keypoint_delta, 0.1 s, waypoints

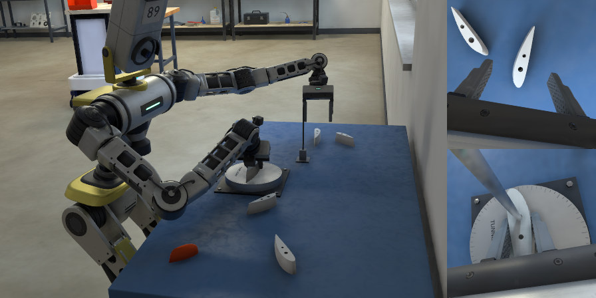R 64 631 1509, 13 74 66, 98 1 -21, 29. L 317 603 1849, -6 92 -40, -99 0 16, 80. Base. Camera 681, -2 36 93, 100 5 0

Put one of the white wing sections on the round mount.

R500502500478500506525500495 L501501499 B500500500
